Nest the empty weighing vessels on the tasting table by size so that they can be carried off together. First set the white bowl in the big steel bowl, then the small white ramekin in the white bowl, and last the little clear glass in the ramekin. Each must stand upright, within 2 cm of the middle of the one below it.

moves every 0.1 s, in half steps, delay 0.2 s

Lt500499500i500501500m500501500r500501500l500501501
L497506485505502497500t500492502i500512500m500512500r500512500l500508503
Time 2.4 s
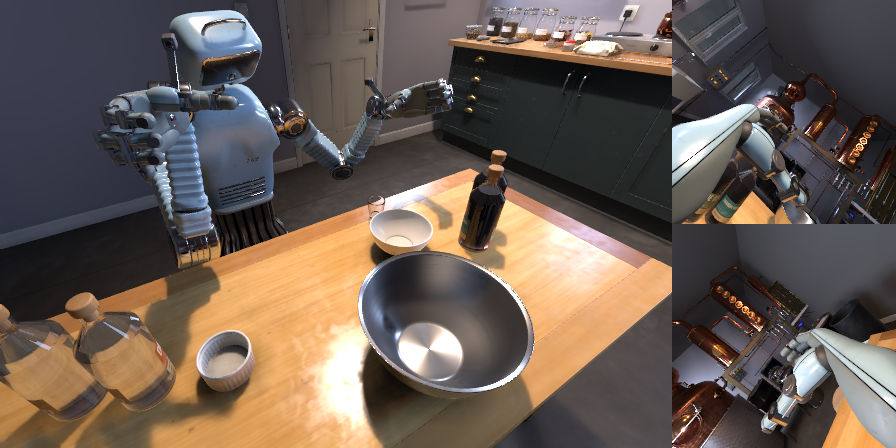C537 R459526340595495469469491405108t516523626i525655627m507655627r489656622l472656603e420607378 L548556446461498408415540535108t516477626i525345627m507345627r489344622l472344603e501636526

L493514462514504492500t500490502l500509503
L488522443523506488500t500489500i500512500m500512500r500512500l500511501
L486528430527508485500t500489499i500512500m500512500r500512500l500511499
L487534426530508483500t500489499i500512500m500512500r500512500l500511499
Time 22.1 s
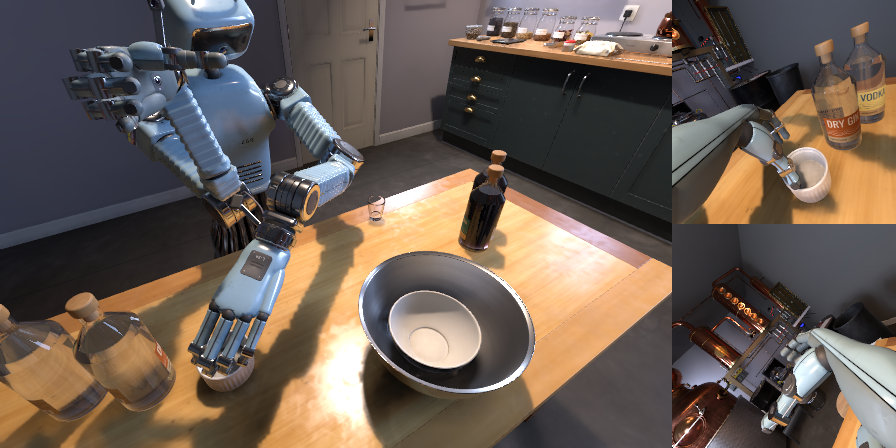C537 R459514340595496470469491405108t516523626i525655627m507655627r489656622l472656603e437594401 L454606321471596503526505596070t516455628i525368627m506370627r489375623l472379606e501585424

hold
R499498504
hold
Lt500502500i499498500m500502500
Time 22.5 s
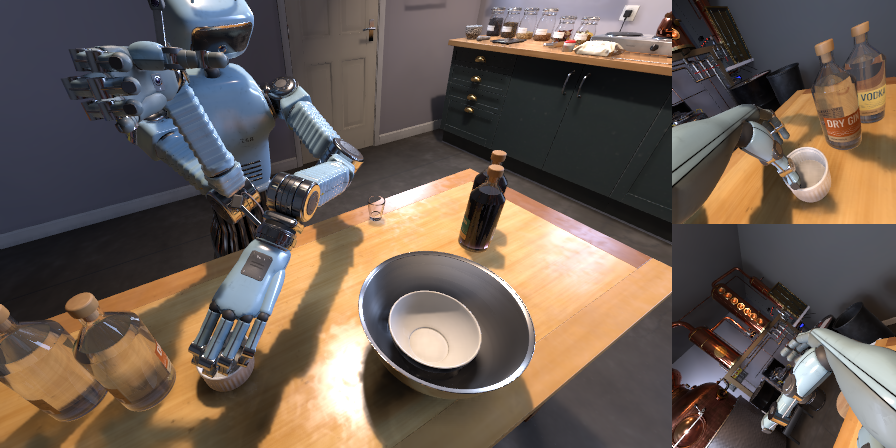C537 R459514339595495469469491405108t516523626i525655627m507655627r489656622l472656603e438594403 L454606321471596503526505596070t516455628i525368627m506370627r489375623l472379606e501585425

Lt500508500i497492501m499514498r499511499l500504500
Lt500514501i494484501m499543483r499532490l501517500
Lt501513500i493483500m500555463r501555466l506548483
Lt500515498i494485499m501542464r502548454l507553465
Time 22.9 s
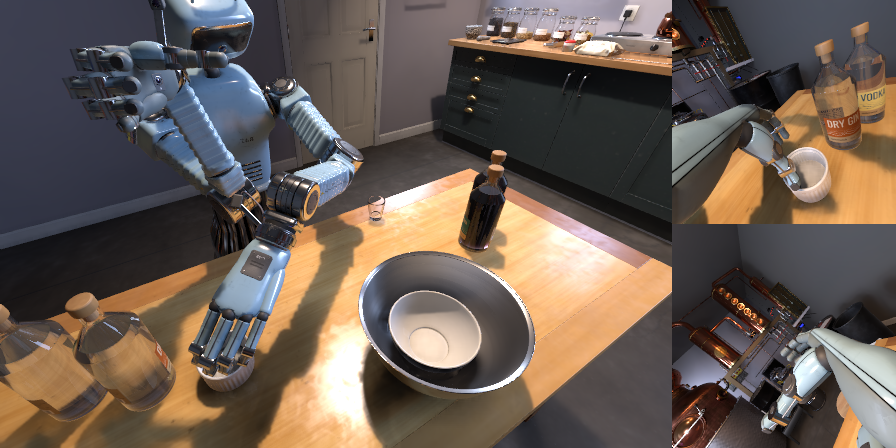C537 R459514340595495469469491405108t516523626i525655627m507655627r489656622l472656603e438594403 L454606321471596503526505596072t516458628i524365628m506374626r489377622l472379606e501585425

Lt500512497i497492499m501518477l506538463
Lm501505492l503514476
Lm501502493r501502495
Lr500501497
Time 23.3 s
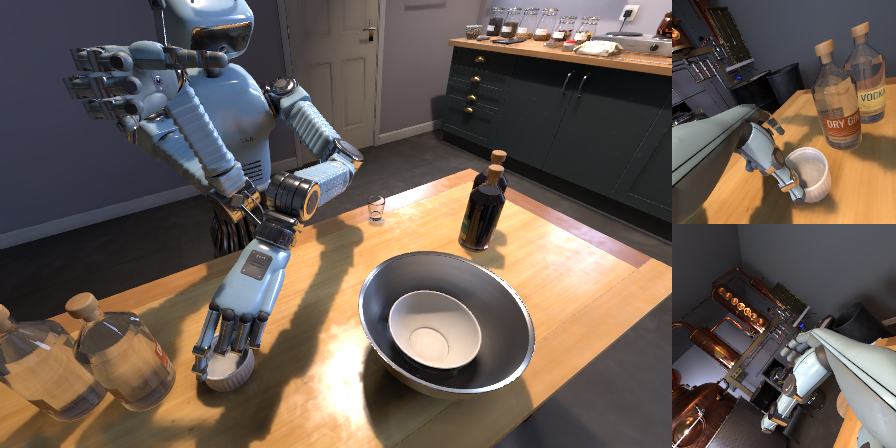C537 R459514340595495469469491405108t516523626i525655627m507655627r489656622l472656603e438594403 L454606321471596503526505596071t516475627i516345628m506429588r490435578l478435576e501585425

Lm500501496l501500497
hold
Lr500500499l501500497
hold
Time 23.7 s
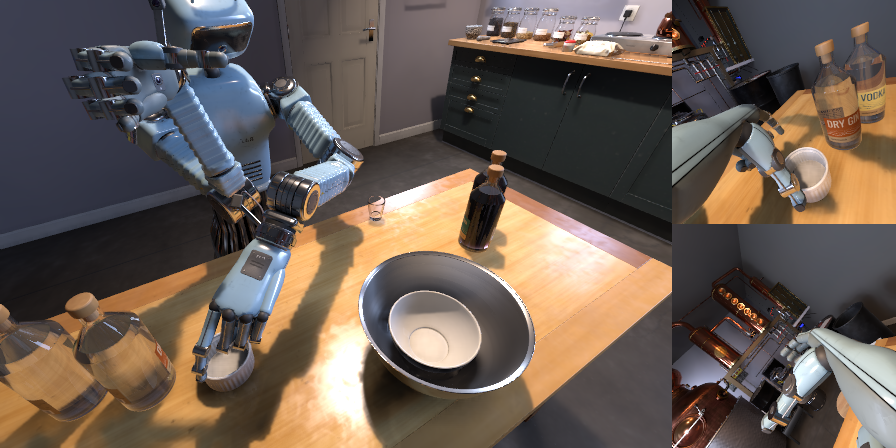C537 R459514340595495469469491405108t516523626i525655627m507655627r489656622l472656603e438594403 L454606321471596503526505596074t516479626i516345628m507431582r490437571l479439564e501585425

Ll501500498
hold
Lt500498501i500503500
L494516501t500496501
L487536502
L483550503
L483552503
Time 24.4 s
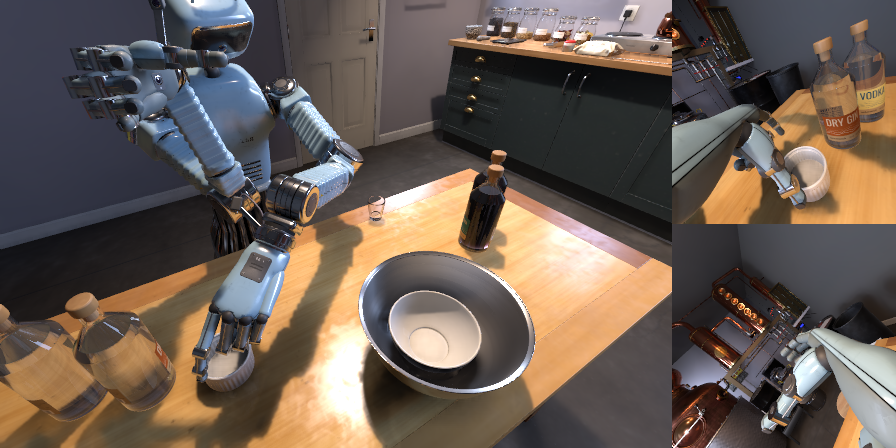C537 R459514340595495469469491405108t516523626i525655627m507655627r489656622l472656603e438594403 L453610321471596503526505596069t516475627i516348628m507431582r490437571l479439564e500587425

L485546503
L489534502
L493520503
hold
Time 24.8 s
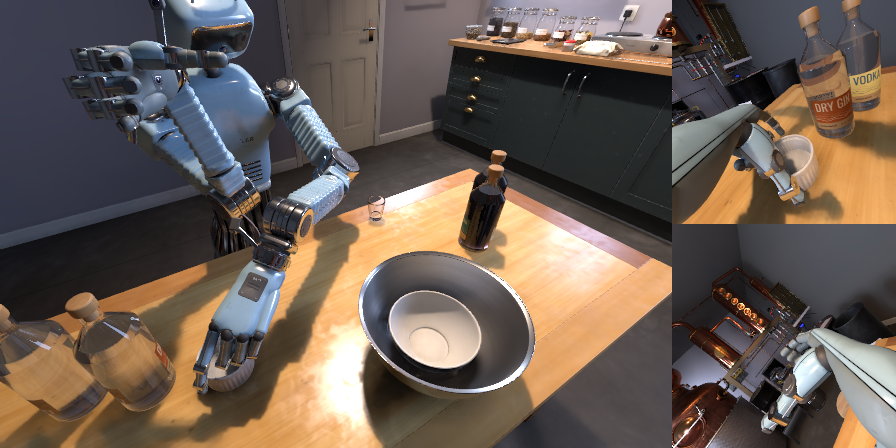C537 R459514340595495469469491405108t516523626i525655627m507655627r489656622l472656603e438594403 L450619321470596503526505596069t516475627i516348628m507431582r490437571l479439564e498591426

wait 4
L500500500
hold
L500500500
hold
L500498500
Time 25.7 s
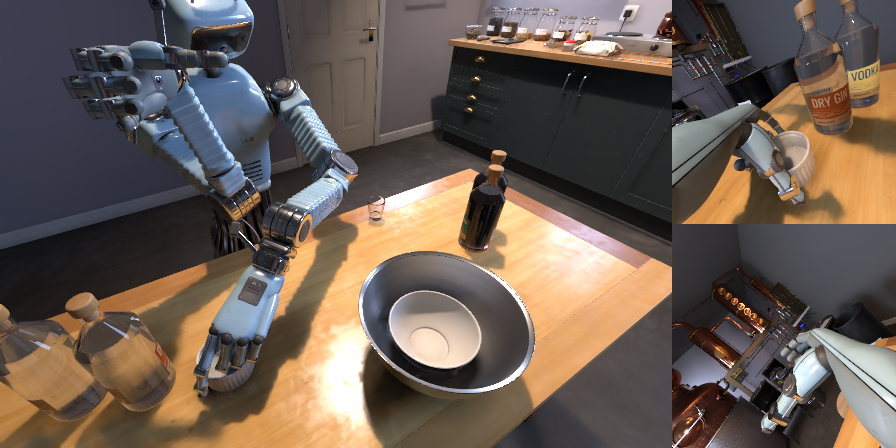C537 R459514340595495469469491405108t516523626i525655627m507655627r489656622l472656603e438594403 L449621322471596503526505596069t516475627i516348628m507431582r490437571l479439564e497593426

Lt500497500i500505500
hold
Li500504500
Lt500497500i500504500
Li500504500
Lt500497502i500505500
Lt500496501i500505500
Lt500494499i500505500
Li499500500
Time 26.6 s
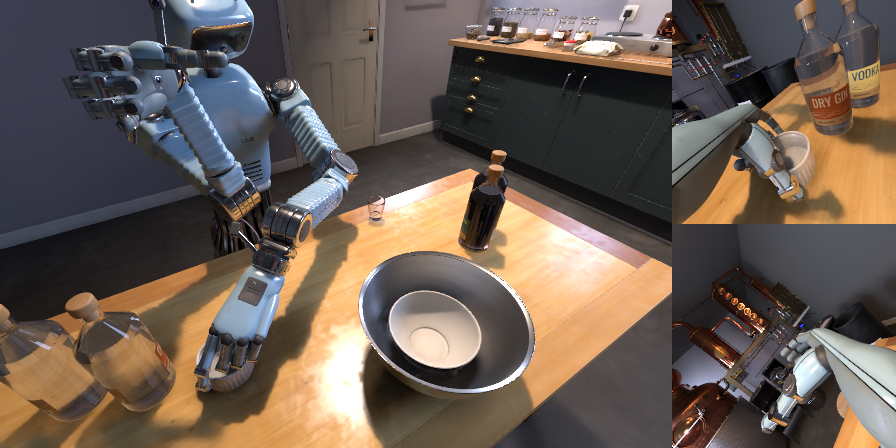C537 R459514340595495469469491405108t516523626i525655627m507655627r489656622l472656603e438594403 L449621321471596503526505596059t516469628i516358628m507431582r490437571l479439564e497593426

Li500498500
Lt500496502i500510502m500500499l501500498
Lt500491504i502525503m500501496r500500497l501500496
Lt500483504i502535502r500500496
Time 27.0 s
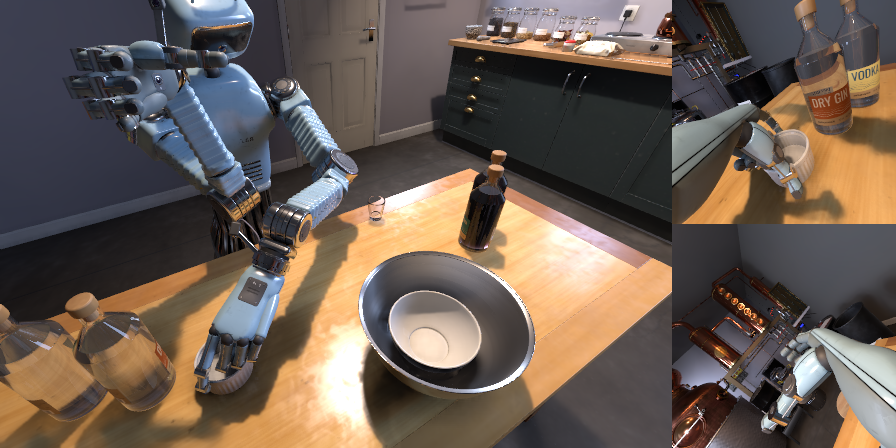C537 R459514340595495469469491405108t516523626i525655627m507655627r489656622l472656603e438594403 L449621321471596503526505596057t516466627i516354626m507431581r490437571l479439564e497593426

Lt500482502i502531501m500501496l501500496
Lt500482501m500501496r500500496l501500497
Lm500501496r500500496l501500497
Lm500501496r500500496l501500497
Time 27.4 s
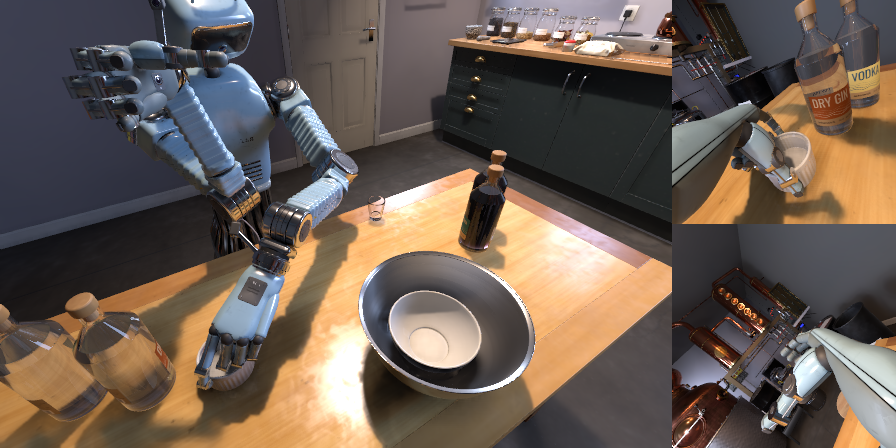C537 R459513340595495469469491405108t516523626i525655627m507655627r489656622l472656603e438594403 L449621321470596502526506596049t516463630i517362628m507432577r491437567l479439559e497593426

Lm500500496r499500496l500500497
Lm500500496r499500496l500500497
Lt501483501i501528500m500500496r499500496l500500497
hold
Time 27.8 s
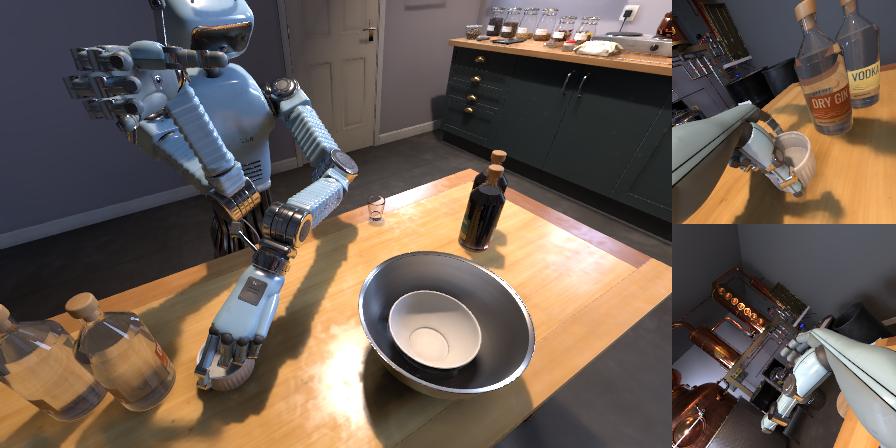C537 R459513340595495469469491405108t516523626i525655627m507655627r489656622l472656603e438594403 L449621321470596503526505596050t515464630i517362628m507433572r491438563l479438555e498593426

Lm500499497r500499498l500499497
L498502500
Lm500499498r500498499
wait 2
L500480502r499498499
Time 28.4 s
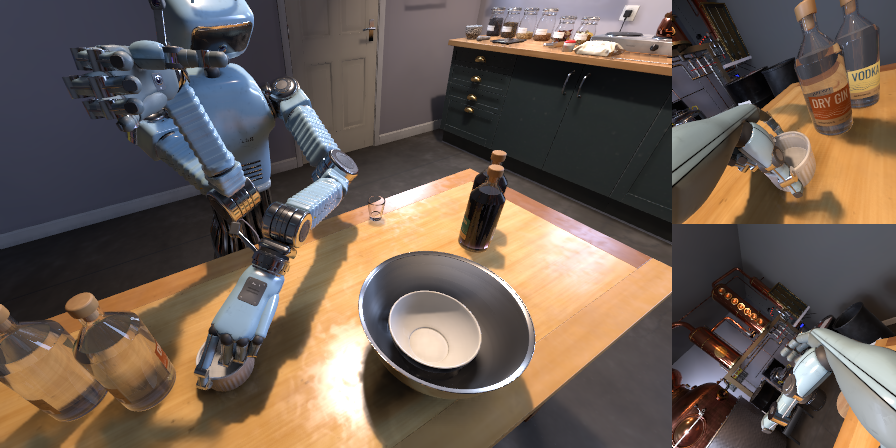C537 R459513340595495469469491405108t516523626i525655627m507655627r489656622l472656603e438594403 L449621321471596503526505596051t515464629i517361628m507432566r491437559l478437551e497593426

L504454503
L514426501500498500500
L528414503500492500500
L548414505500486500500
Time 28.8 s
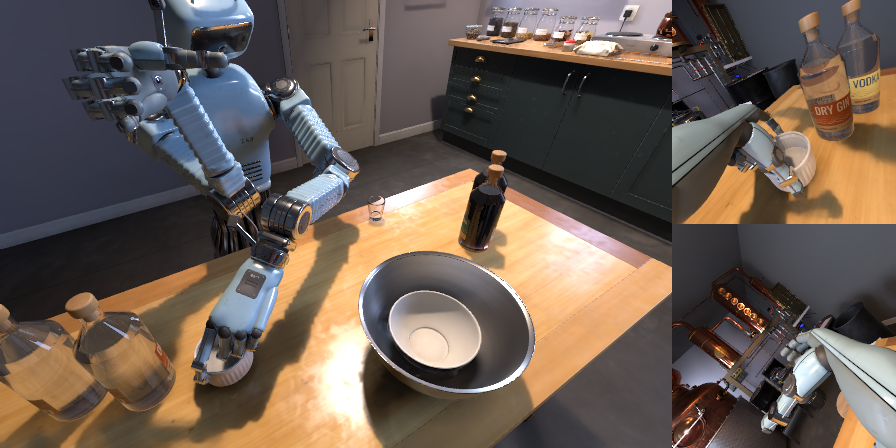C537 R459514339595495469469491405108t516523626i525655627m507655627r489656622l472656603e438594403 L450615322471596503526505596051t515464629i517361628m507431566r490435558l478437551e498591426

L566424506500482500500
L580436507500480500500
L588448506500478500500e541470520
L594458507500476500500e540474524
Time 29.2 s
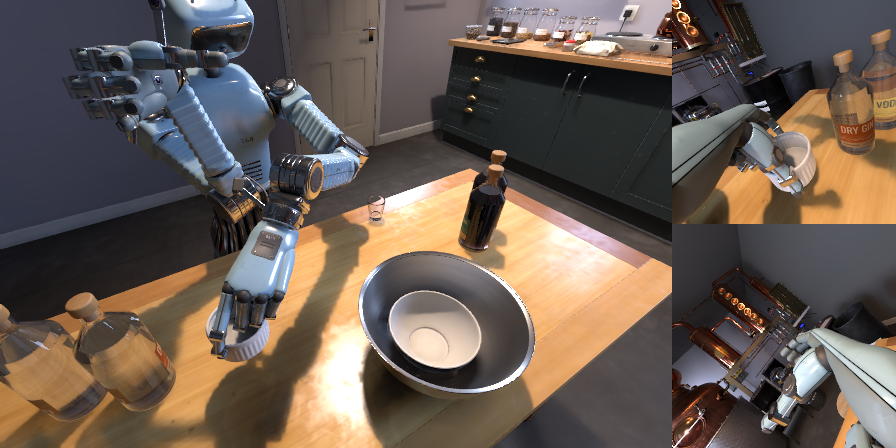C537 R459513340595495469469491405108t516523626i525655627m507655627r489656622l472656603e438594403 L462598322471596499515505599051t515464629i517361628m507431566r490435557l478437551e504583426

L596466507500474500500e534480525
L596470507500474500500e531484522
L598472508500474500500e529482522
L598472508500472500500
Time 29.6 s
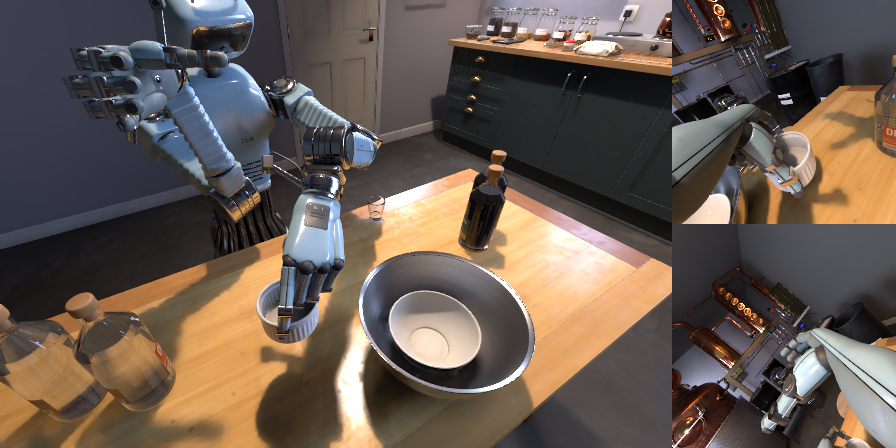C537 R459513340595495469469491405108t516523626i525655627m507655627r489656622l472656603e438594403 L483589324471595494496505600051t515464629i517361628m507431566r490435557l478437551e512577431

L598468508500472500500
L596470507500474498500
L599472506500474498500
L598472508500472500500
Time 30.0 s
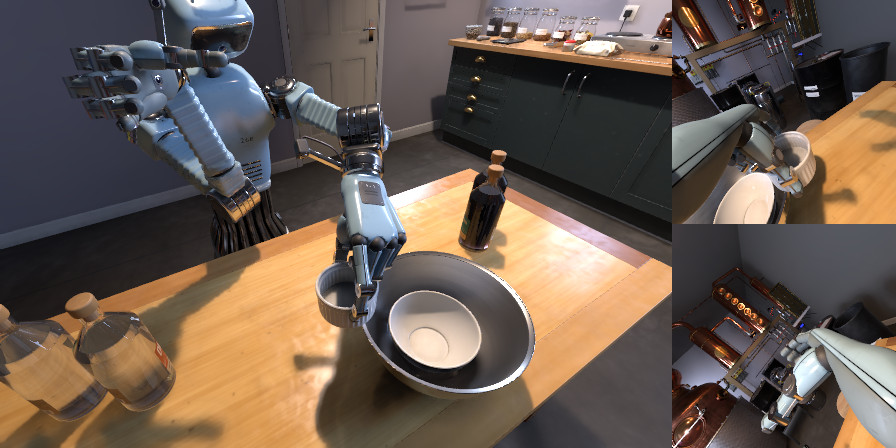C537 R459513340595495469469491405108t516523626i525655627m507655627r489656622l472656603e438594403 L505583325472595488475505597051t515464629i517361628m507431566r490435557l478437551e518573435

L598478508500472500500t502483501
L594492507500474498500
L586506506498476498500
L560524505498482498500
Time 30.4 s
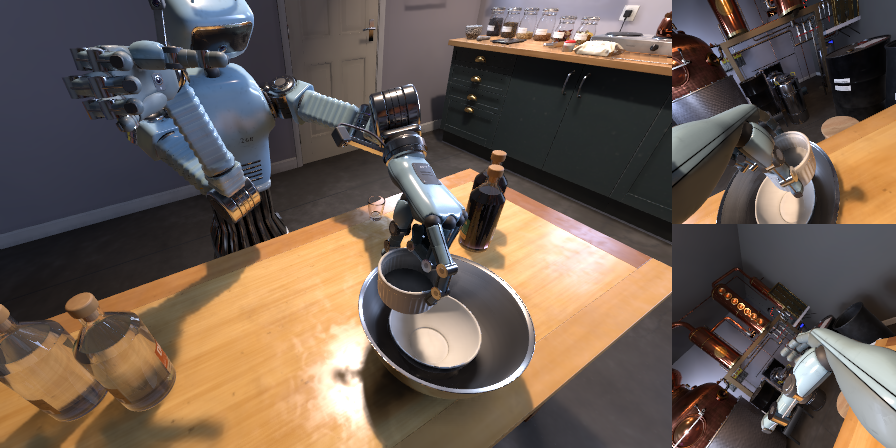C537 R459513340595495469469491405108t516523626i525655627m507655627r489656622l472656603e438594403 L527579326475595483456505590052t516465629i517361628m507431566r490435557l478437551e521568437

L532538504500490500500
L510528502
hold
hold
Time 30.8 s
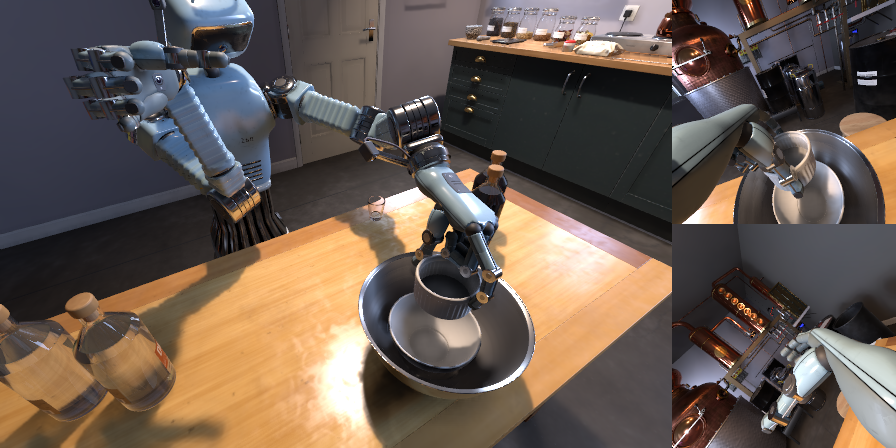C537 R459514339595495469469491405108t516523626i525655627m507655627r489656622l472656603e438594403 L538585327477595480446504584052t516465629i517361628m507431566r490435557l478437551e522570439

hold
hold
L500520500504500501500
L500546500506500503500
L500568498506500503500
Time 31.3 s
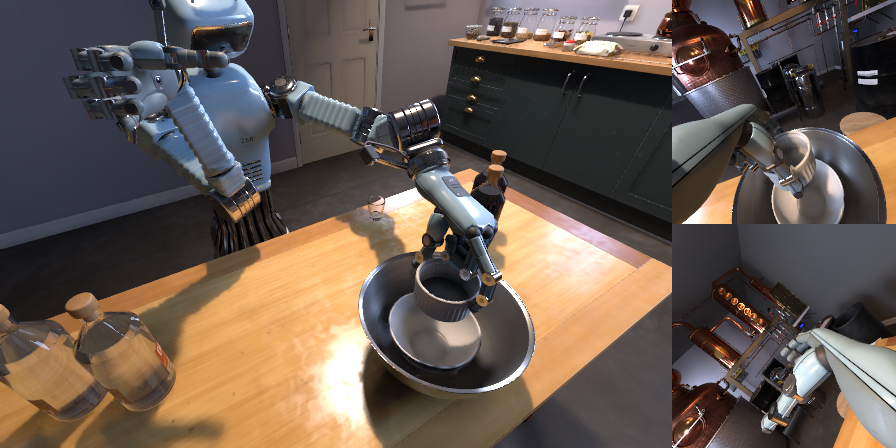C537 R459514340595495469469491405108t516523626i525655627m507655627r489656622l472656603e438594403 L538585327477595480447505584052t516465629i517361628m507431566r490435557l478437551e522571439

L500574500504500503500e499528506
L498574500e501530508
L500570502
L500562502
